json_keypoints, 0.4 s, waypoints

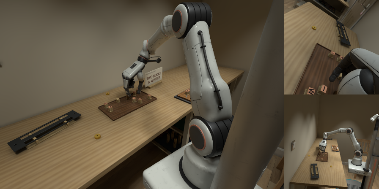R 601 -29 868, -1 -1 -100, 4 100 -1, 25, tips 21 34 177, 22 99 178, 9 62 105, -14 57 93, -30 55 84. Base. Camera -101 355 1264, 75 -48 -46, -54 -84 -2
{"arm": {"points": [602.1, -28.1, 987.8, 600.2, -51.8, 868.1, 602.2, -6.8, 867.6], "thumb": [21.4, 34.1, 176.7], "index": [21.8, 98.9, 178.3], "middle": [9.0, 62.0, 105.1], "ring": [-13.8, 57.3, 93.3], "little": [-30.0, 55.4, 84.4]}, "base": [0.0, 0.0, 0.000]}

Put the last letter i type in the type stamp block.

{"arm": {"points": [603.5, -23.6, 986.3, 602.1, -46.1, 866.3, 603.9, -1.3, 866.3], "thumb": [21.5, 34.6, 176.2], "index": [21.6, 98.5, 178.2], "middle": [8.9, 62.3, 104.6], "ring": [-13.9, 57.3, 93.4], "little": [-30.4, 55.3, 84.4]}, "base": [0.2, 0.0, 0.000]}
